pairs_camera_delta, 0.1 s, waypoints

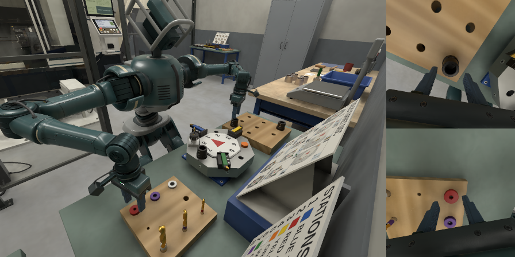R -179 227 538, -4 86 51, -87 -29 41, 47. L 241 -80 995, -4 86 51, -51 42 -75, 54. Base. Camera 1350, 4 -86 -51

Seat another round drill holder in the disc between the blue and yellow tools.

R: position x=-1 y=+0 z=+1 | L: position x=+0 y=+9 z=+5 rotation rx=-0.1 ry=+0.4 rz=+0.1 | base forward=-1 left=+0 turn_left=+0.0
